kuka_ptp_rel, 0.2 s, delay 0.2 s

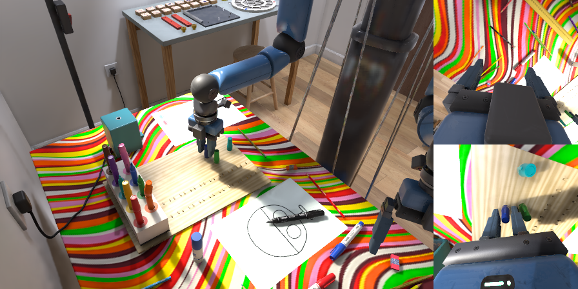R joints 12 -9 101 0 -92 -20, 375 -278 37, 0 0 -100, -14 99 0, 26. L joints 7 6 119 -3 -105 7, 507 281 233, 34 9 -94, 26 -97 0, 94. Torso joints 736. Base. Camera 905 205 711, -57 -47 -67, -64 77 0

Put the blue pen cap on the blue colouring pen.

R: GRIP(13.7)
